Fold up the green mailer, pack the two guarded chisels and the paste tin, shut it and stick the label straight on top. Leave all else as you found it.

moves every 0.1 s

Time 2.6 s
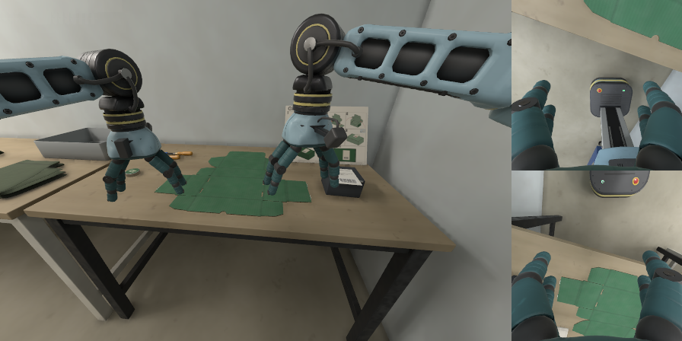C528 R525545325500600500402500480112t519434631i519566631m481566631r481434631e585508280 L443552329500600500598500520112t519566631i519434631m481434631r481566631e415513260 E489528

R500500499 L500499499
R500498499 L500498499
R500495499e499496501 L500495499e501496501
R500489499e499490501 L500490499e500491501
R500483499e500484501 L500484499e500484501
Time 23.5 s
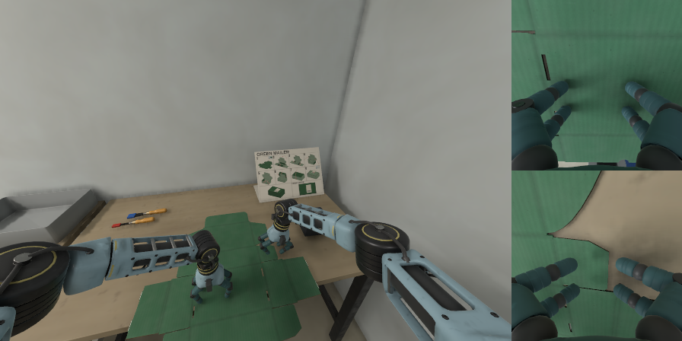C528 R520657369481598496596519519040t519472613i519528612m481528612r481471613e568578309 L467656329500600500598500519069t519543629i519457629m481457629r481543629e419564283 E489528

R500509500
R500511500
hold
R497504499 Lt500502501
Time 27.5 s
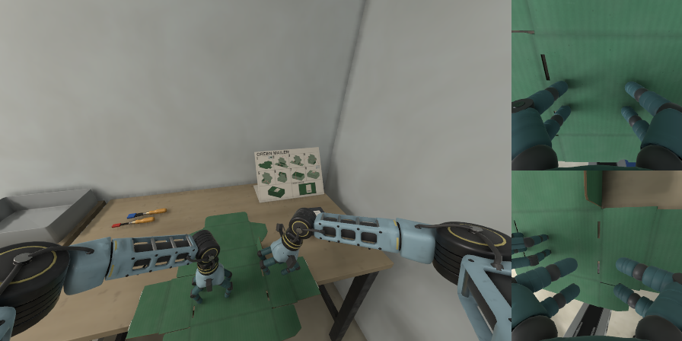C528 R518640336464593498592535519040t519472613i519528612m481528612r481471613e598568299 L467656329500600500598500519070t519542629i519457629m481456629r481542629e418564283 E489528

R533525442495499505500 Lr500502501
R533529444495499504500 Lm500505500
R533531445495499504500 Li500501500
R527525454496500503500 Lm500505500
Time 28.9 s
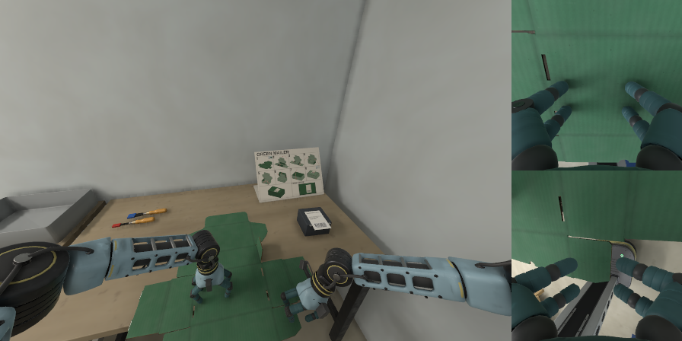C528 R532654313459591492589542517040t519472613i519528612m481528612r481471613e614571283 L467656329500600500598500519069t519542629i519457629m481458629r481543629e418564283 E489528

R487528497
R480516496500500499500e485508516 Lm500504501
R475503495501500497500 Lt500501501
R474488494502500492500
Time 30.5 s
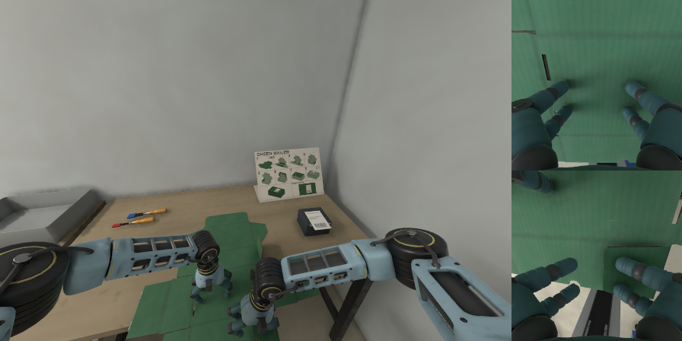C528 R497655306476597495595524519040t519472613i519528613m481528612r481471613e583578305 L467656329500600500598500519069t519543629i519458629m481458629r481543629e419564283 E489528

R512481502 Lm500502501
R524465505 Lr500501501
R533457506i500501500
R542459509500500501500
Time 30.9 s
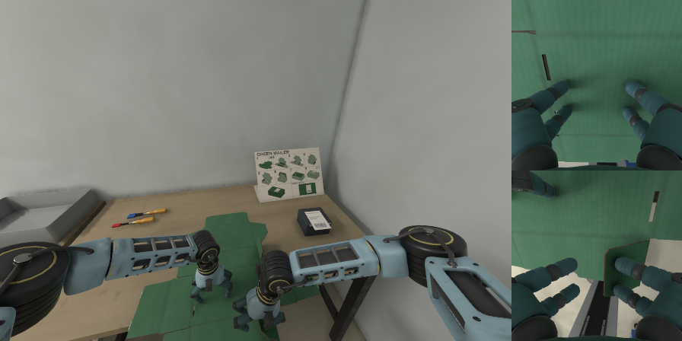C528 R503647307476597496595525519040t519472613i519528613m481528612r481471613e590574303 L467656329500600500598500519069t519543629i519458629m481458629r481543629e419564283 E489528

R550466513499500505500
R557477517498500509500 Lm500501501
R562489521497500512500
R563502523497500513500 Lr500500501
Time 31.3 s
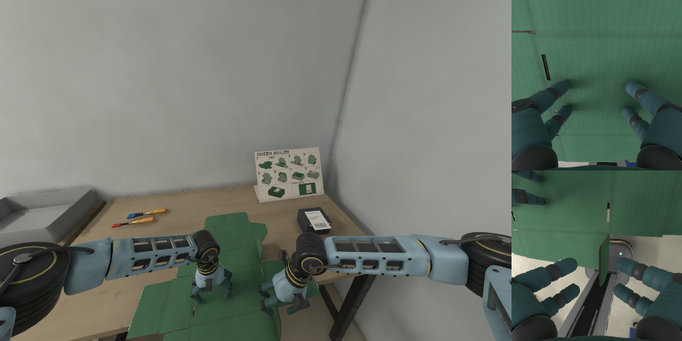C528 R520638312468595494593533518041t519472613i519528613m481528612r481471613e608568292 L467656329500600500598500519070t519543629i519457629m481458629r481543629e419564283 E489528

R562512524497500511500
R560521523 Lr500501500
R558527522
R557531522500500501500 Lt501500500
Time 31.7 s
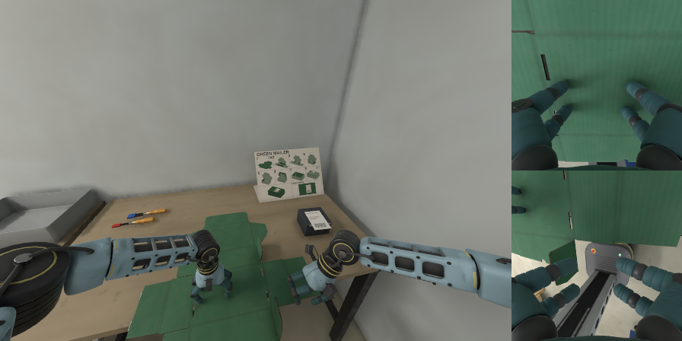C528 R539643319459591492589542517041t519472613i519528613m481528612r481471613e617568279 L467656329500600500598500519071t519544629i519457629m481457629r481542629e418564283 E489528

R556533521
R546528518 Lt500499500
R530518511
hold
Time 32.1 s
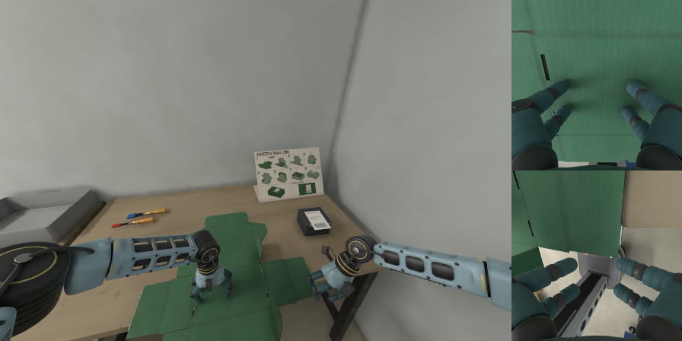C528 R553652325458590492589543517041t519472613i519528613m481528612r481471613e619569276 L467656329500600500598500519071t519544629i519457629m481457629r481542629e418564283 E489528

hold
Lm500502500
hold
Lt500499501r500502501
hold
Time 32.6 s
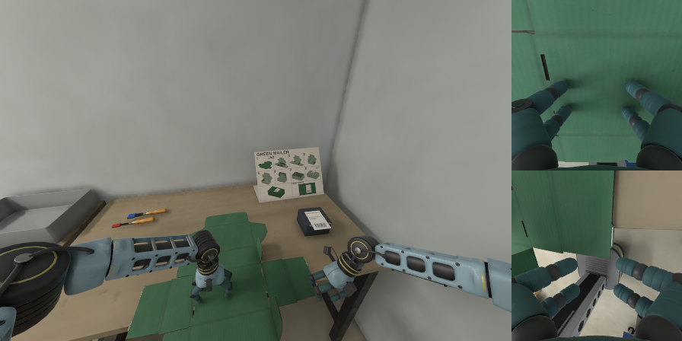C528 R555653326458591492589542517041t519472613i519528613m481528612r481471613e619569276 L467656329500600500598500519071t519544629i519456629m481457629r481542629e418564283 E489528

Li500502501
R498500500
Lt499498500
Lr500503500
Lm500503500
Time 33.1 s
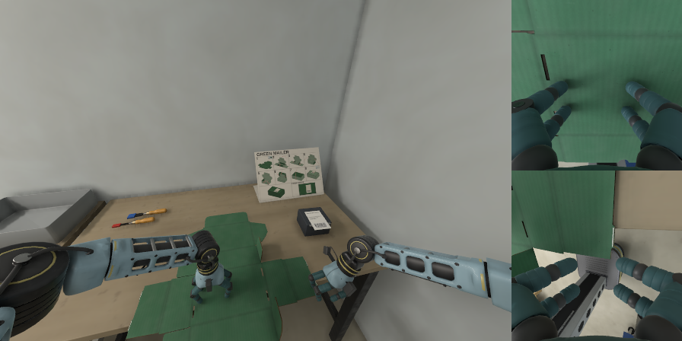C528 R555653326458591492589542517041t519472613i519528613m481528612r481471613e619569276 L467656329500600500598500519070t518543629i519457629m481457629r481542629e418564283 E489528

Lt500498500i500503500
hold
R499502500 Lm500503501
R498516499e496502507
R495529498 Lr500503501
R485528497
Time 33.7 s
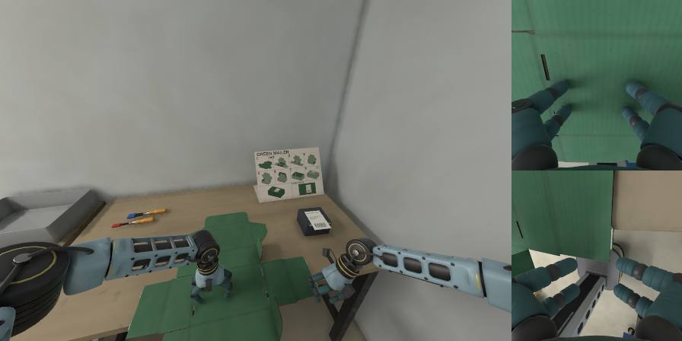C528 R555657326458591492589542517041t519472613i519528613m481528612r481471613e618569278 L467656329500600500598500519070t518543629i519457629m481457629r481543629e418564283 E489528

R475516495
R470493494
R469473494 Li500503501
R469458494 Lt500497500
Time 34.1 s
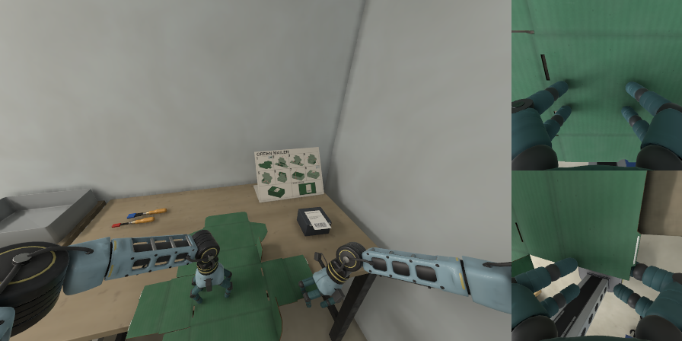C528 R547658324458591492589542517041t519472613i519528613m481528612r481471613e616570281 L467655329500600500598500519070t518543629i519457629m481457629r481543629e418564283 E489528

R468451493
R465449493
R462450493
R456454491
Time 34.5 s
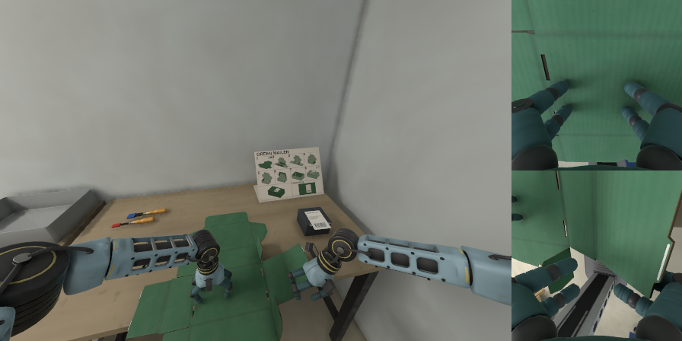C528 R536642322459591492589542517041t519472613i519529613m481528612r481471613e616567282 L467655329500600500598500519069t518542629i519457629m481457629r481543629e418564283 E489528

R451460490i500499499 Lt501499500
R450470490e480493526 Lr500504500
R451478490e476494528
R453485491e473497528 Lt500500501i500503500
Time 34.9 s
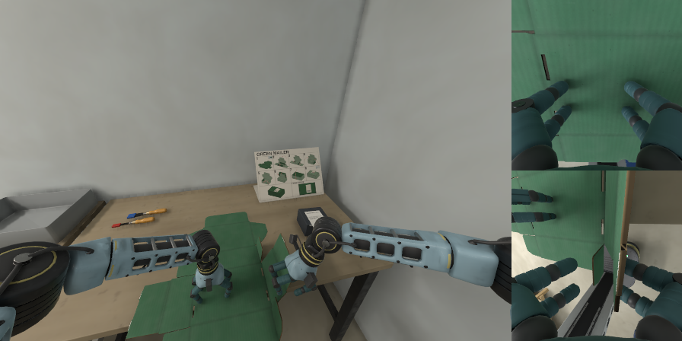C528 R521631319459591492589542517040t519472613i519528612m481528612r481471613e610565289 L467656329500600500598500519068t519542629i519457629m481457629r481543629e418564283 E489528

R456489491
R467493493
R484497496 Lt500501500
R509503502
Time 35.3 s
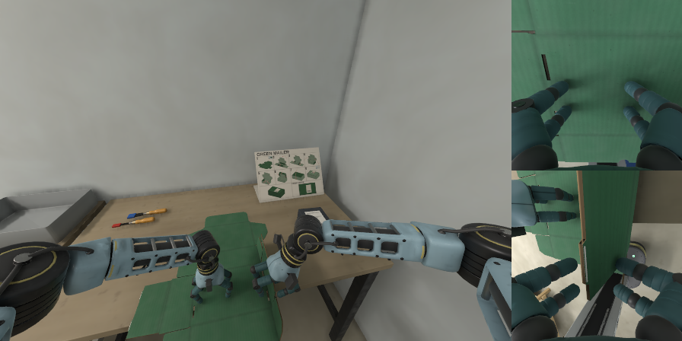C528 R510629317459591492589542517040t519472613i519528612m481528612r481471613e604565296 L467656329500600500598500519068t519542629i519458629m481458629r481545629e419564283 E489528

R531508506 Lr500500501
R545512507
R551513504 Lr500499500
R548510491i500501501 Lr500498500
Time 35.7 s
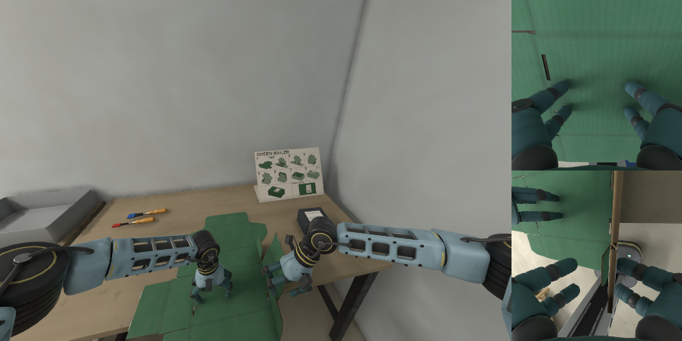C528 R522632319458590492589543517040t519472613i519528612m481528612r481471613e611566289 L467656329500600500598500519068t519542629i519458629m481458629r481546629e418564283 E489528

R542505478 Li500502500m500502500
R527502478 Lt499502500r500497500
R514500486 Lt499502501m500502501
Lm500502501
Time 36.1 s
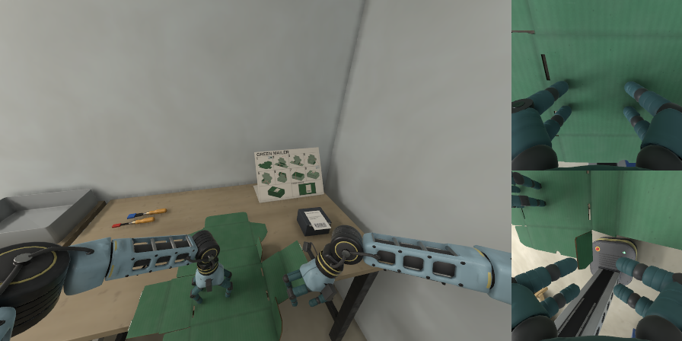C528 R532633313458590492589543517041t519472613i519529613m481528612r481471613e618565279 L467656329500600500598500519068t519542629i519457629m481457629r481545629e418564283 E489528

Lr500496501
hold
Lt500503501
hold
Lt500503500r500497500 E501502
Li500501501r500496500 E509519
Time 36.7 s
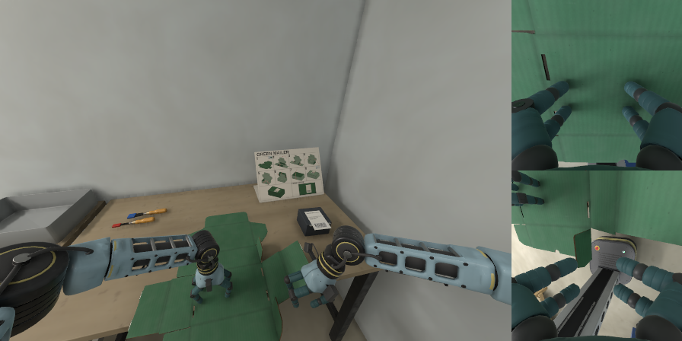C528 R533633313458591492589542517041t519472613i519529613m481528612r481471613e618565278 L467656329500600500598500520068t518542629i519458629m481457629r481544629e418564283 E489528

E522548
Lt500504500 E535576
E541588
E536577
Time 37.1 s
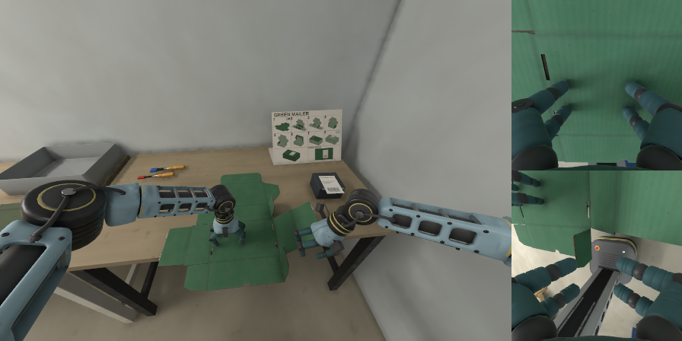C542 R542627311458591497590542507041t519472613i519529613m481528612r481471613e624559266 L479650335500600500600500508069t518543629i519458629m481457629r481543629e425558295 E495542

Lr500496500 E523549
Li500501500
hold
hold
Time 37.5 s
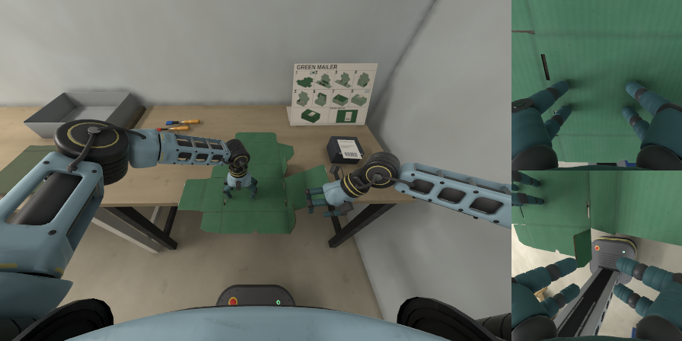C552 R549624310458591500591542500041t519472613i519529613m481528612r481471613e626556259 L488647338500600500600500500069t518543629i519458629m481457629r481543629e431555303 E500552

hold
hold
hold
R479494503500500492500t500490508i500511510m500511510r500489510 L495494496500500498500t500496493i500508489m500509489r500490489
R458489508500500484500t500486516i500514516m500514516r500486516e473497557 L489482491500500496500t500485484i500514484m500515484r500485484
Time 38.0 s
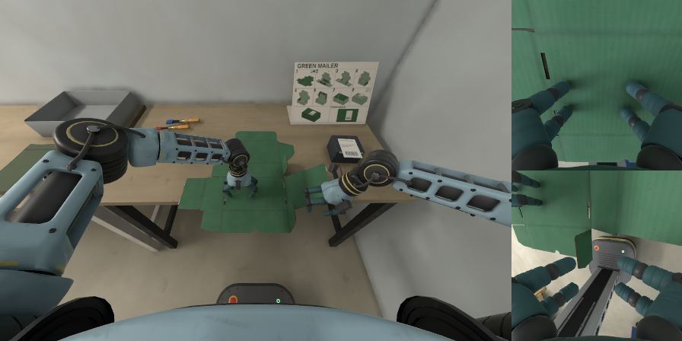C552 R546623310461592500592539499051t519467617i519533618m481533617r481467618e625556260 L487646338500600500600500500063t519541626i519462625m481462625r481537625e430554303 E500552

R441489516500500479500i500512514r500488514 L474477479500500490500t500483494i500516498m500516498r500485498
R436493524501500477500m500507508 L459480465500500485500t500481494i500525491m500525491r500476491
R441503534501500479500t500498503i500502503 L448488454500500481500t500499496i500502494m500502494r500498494
R447513542501500482500 L444492450500500479500t500503494i500493495m500493495r500507495
